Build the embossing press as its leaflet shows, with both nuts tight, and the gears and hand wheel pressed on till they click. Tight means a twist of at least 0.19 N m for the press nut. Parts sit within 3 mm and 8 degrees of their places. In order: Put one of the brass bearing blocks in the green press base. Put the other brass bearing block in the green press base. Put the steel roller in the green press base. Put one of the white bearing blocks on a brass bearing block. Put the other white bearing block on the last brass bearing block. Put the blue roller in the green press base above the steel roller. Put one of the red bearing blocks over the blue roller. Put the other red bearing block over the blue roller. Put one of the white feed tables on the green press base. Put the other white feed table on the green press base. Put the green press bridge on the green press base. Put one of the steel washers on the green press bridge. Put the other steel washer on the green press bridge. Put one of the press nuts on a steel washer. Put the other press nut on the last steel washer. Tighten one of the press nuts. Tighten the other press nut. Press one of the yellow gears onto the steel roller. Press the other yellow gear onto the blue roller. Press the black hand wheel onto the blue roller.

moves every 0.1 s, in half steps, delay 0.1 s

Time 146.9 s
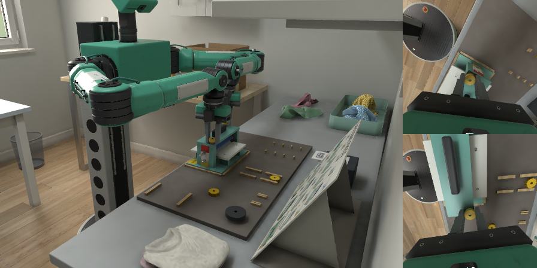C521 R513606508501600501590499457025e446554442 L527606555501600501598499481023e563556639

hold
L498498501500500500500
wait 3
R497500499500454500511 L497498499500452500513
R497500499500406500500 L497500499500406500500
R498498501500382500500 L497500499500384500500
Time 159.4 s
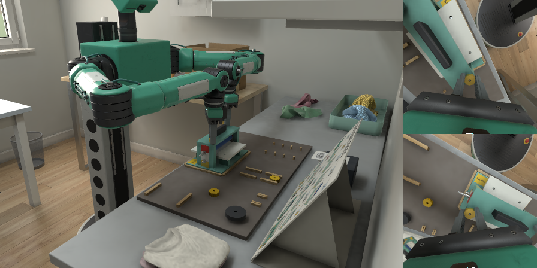C521 R512606508499600500511500599023e447555442 L527606555499600501486499599023e563556640

R499500503500618500500 L499498498498618501500
R499500503500620500500e500496500 L499500498498618501500
R499500503500618500500 L499500498498618501500
R499500503499618503500 L499500498498618501500
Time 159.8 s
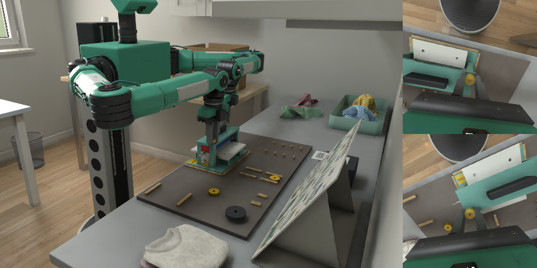C521 R512606508500600501575499566023e446556442 L527606555500600501556499583023e563556639

R499500503499618503500 L499500498498618501500
R499500503500618500500 L499500498498618501500e500500500
R499500503500610500500 L498500496498610501500
R499500503500572500500 L498500496498572501500
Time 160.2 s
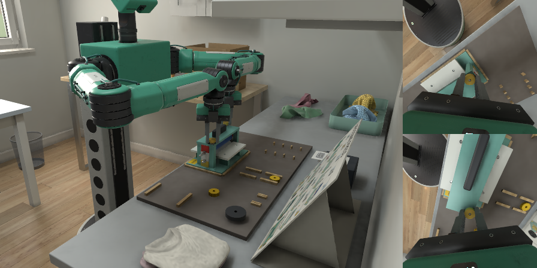C521 R512606508501600501597499477023e446555442 L527606555501600502600499502023e563556639

hold
hold
L496500497499500503500
hold
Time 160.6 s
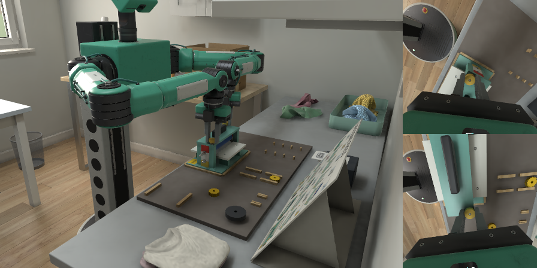C521 R512606508501600501590499457023e446555442 L527606555501600502598499481023e563556639

hold
R499498503500452500513 L496500497498452501513
R499498503500406500500 L496498497498404501500
R498498501500384500500 L497498499500382500500e502498504
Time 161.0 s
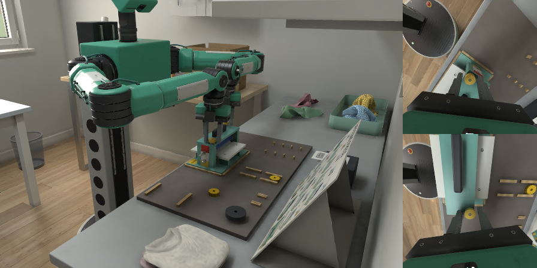C521 R512606508501600501597500477036e446555442 L527607554501600501600499502036e563556639

R498498501502382499500 L498498501500382500500
R498498501502382499500 L498498501500384500500
R498498501501382497500e504494503 L498498501500384500500
R498498501499384498500 L499498503500382500500
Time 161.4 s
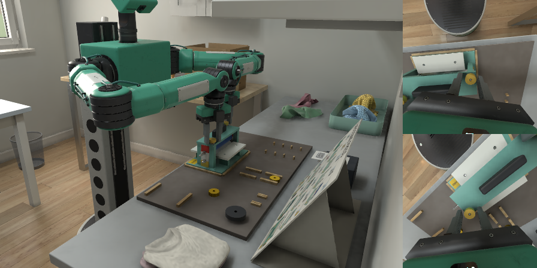C521 R512606508500600502582499558036e447556442 L527606554499600501565500576036e563556639

R497498499500384500500 L499498503500382500500e500498504
R498498501502382499500 L498498501502384499500
R498498501502380499500 L497498499502382499500
R498498501502384499500 L497500499502382499500
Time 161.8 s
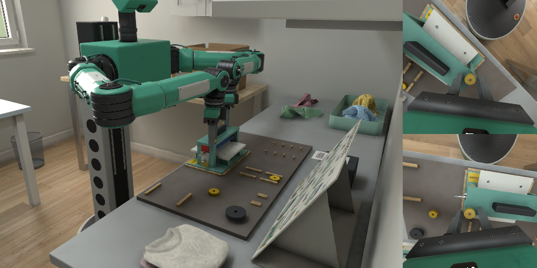C521 R512606508499600501511499599036e447555442 L527606554499600500486500599036e563556640

R498498501500382500500 L498500501500380500500e500496500
R498498501499382498500e504500503 L499498503500382500500
R498498501501382497500 L499498503500384500500
R498498501502382499500 L498496501500382500500
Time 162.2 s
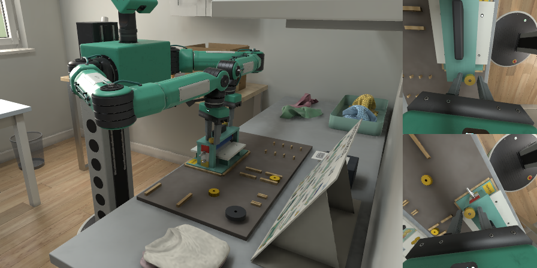C521 R513606508499600499433500574036e448556443 L527606554499600500416500555036e563555640

R497502499500384500500 L497500499500382500500
R500498500500382500500 L500498500502382499500
R498498501502382499500 L498498501502384499500
R498498501502382499500e500496500 L498498501500382500500
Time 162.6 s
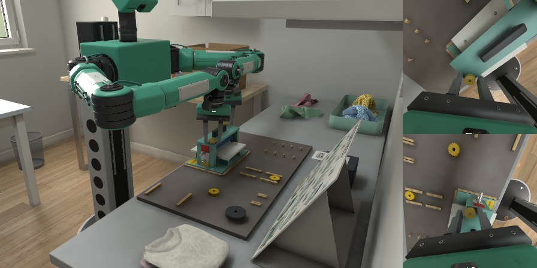C521 R513606508500600499400500499036e447556443 L527606554500600500403500474036e563555640

R498498501500382500500 L498498501500382500500e501498502
R498496501500382500500 L499498503500382500500
R499496503502382499500 L498496501500382500500
R498500501502382499500 L496500502500382500500
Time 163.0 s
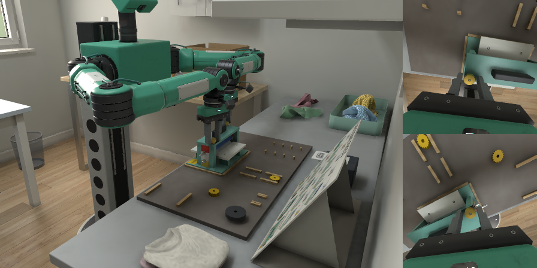C521 R513606508501600499435500424036e447555442 L527606554501600500456500410036e563555640

R498498501500384500500 L498498501500384500500e501494497
R498498501500384500500 L498498501500384500500
R499498503500392500500 L498498501500392500500
R498500501500430500500 L498498501500430500500
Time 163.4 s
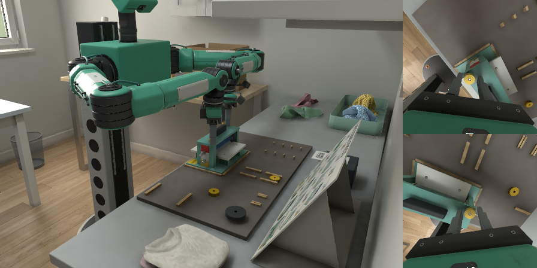C521 R513606508501600500512500401036e447556442 L527606554501600500537500407036e563554640

R498498501499470498500 L498498501500470500500
L498498501
hold
R498498501500510500464 L498498501500510500464
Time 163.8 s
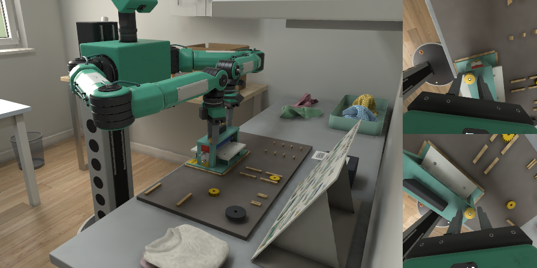C521 R513606508502600500534499406036e447557442 L527606554500600500557500418036e563555639

R498500501500548500500 L498498501500548500500
R498500501500590500500e504498503 L500498500499590498500
R498500501500612500500 L500498500499612498500
R498500501500618500500 L500500500498618501500
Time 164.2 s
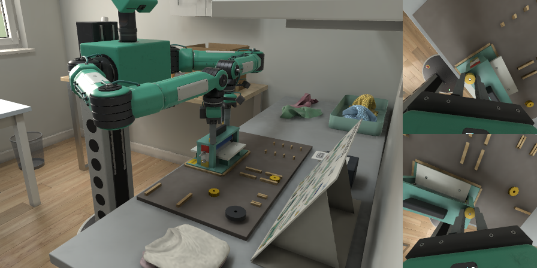C521 R513606508502600500492500400023e447556442 L527606555501600500517500402023e563555639

R498500501501618502500 L499500498498620501500e500498500
R498500501501618502500e503496501 L499500498498620501500
R498500501498618501500 L499500498497618499500
R498500501498618501500 L499500498497618499500
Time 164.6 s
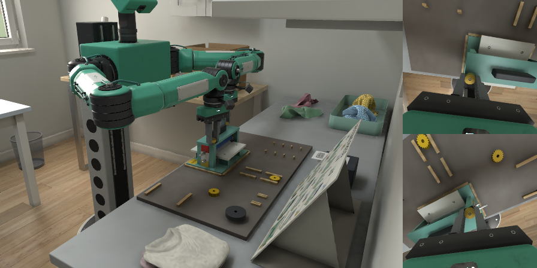C521 R512606508501600499420500440023e447556442 L527606555500600500438500422023e563555640

R499500503498618501500 L498500496498620501500
R499500503501618502500 L498500496498620501500e500500500
R499500503501618502500 L498500496498618501500
R499500503500618500500 L498500496498618501500
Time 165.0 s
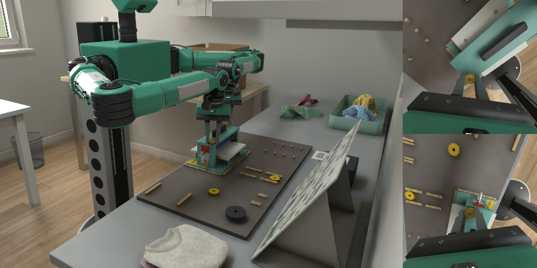C521 R512606508500600499402500520023e447556443 L527606555500600500400500495023e563556640

R499500503500618500500 L498500496498620501500
R499500503500616500500 L496500497498618501500
R499500503500618500500 L496500497499618503500e500500496
R499500503500618500500e504498503 L496500497499618503500
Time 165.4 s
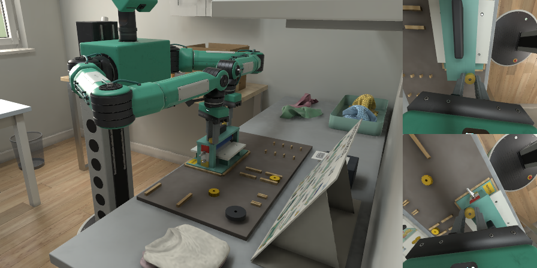C521 R512606508500600500459500591023e447556442 L527606555500600500437500578023e563556640

R499500503499618503500 L496500497499620503500
R499500503499618503500 L496500497498618501500
R499500503500618500500 L495500498498620501500
R499500503500618500500 L495500498498620501500e500500496
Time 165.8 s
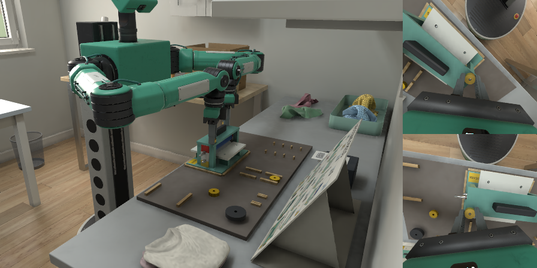C521 R512606508499600501532499595023e447556442 L528606555500600501507499600023e563556640

R501500502498618501500 L496500500498618501500
R501500502498620501500e503496501 L496500500499620503500
R500500500498618501500 L496500500499618503500
R500500500498618501500 L496500500499620503500
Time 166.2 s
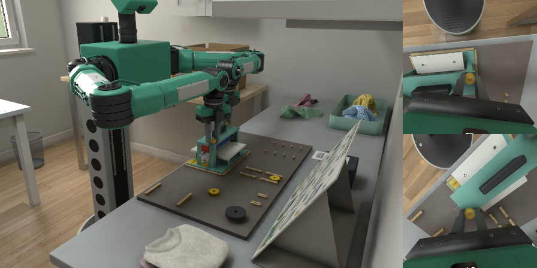C521 R512606508500600502592499539023e447556442 L527606554500600501579499561023e563556639

R500500500498618501500 L496500500499618503500e500504500
R498500501498610501500 L498500501499610503500
R498500501498570501500 L498500501499570503500
R498500501500528500500
